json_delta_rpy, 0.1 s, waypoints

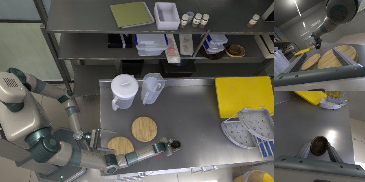R 837 -589 40, 75 -19 -63, -25 -97 0, 64. L 428 -312 106, 74 -68 3, -60 -68 -42, 118. Camera 249 -605 1523, 35 34 -87, 82 -56 11

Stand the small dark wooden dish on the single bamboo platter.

{"right": {"position": {"x": -43.3, "y": 85.0, "z": 26.9}, "rotation": {"roll": 0.1, "pitch": 0.0, "yaw": 4.5}, "grip": 0.43}, "left": {"position": {"x": 0.8, "y": -0.4, "z": 0.2}, "grip": 0.92}}
